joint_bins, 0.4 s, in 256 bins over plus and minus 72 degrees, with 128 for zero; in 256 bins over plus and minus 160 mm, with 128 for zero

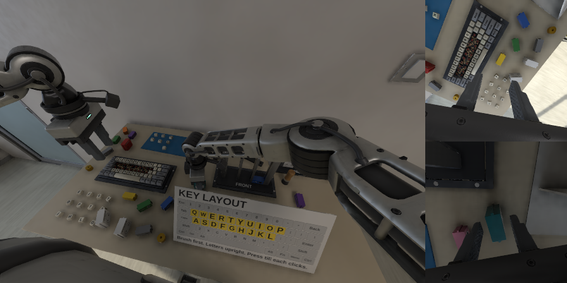R joints 80 -18 -117 61 -86 64 -28, 384 141 44, 0 0 -100, -95 -32 0, 44. L joints 120 94 -110 127 -86 99 -36, 299 379 260, 0 0 -100, -94 -35 0, 44. Torso joints 478. Base. Head 14 45. Camera 119 20 553, 69 18 -71, 25 -97 0

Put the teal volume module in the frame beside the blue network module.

128 128 128 128 128 128 128 0 128 128 128 128 128 128 128 102 128 128 128 128 128 128
